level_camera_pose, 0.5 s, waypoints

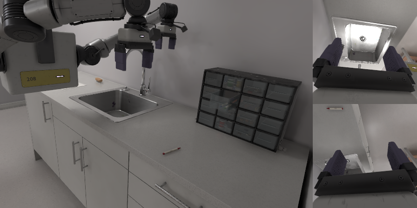R -61 91 608, 0 100 0, -69 0 -72, 94. L 52 52 1068, 0 100 0, -69 0 -72, 94. Base. Camera 444, 3 34 94, 100 -8 0
R485523402500600500431500428094 L513513517500600500431500428094 B500500500

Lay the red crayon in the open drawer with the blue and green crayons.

B524501361
